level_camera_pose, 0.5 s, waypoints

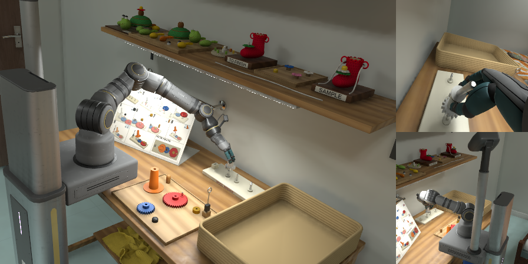R 203 702 1335, 45 88 13, 28 0 -96, 17, tips 12 23 104, 20 54 105, 5 52 105. Base. Camera 811, 4 41 91, 99 -10 0
R551675584545588513528500404017t500500500i500500500m500500500 B500500500

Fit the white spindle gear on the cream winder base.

R551678586545588512526500403002t501513496i499491497m500495498
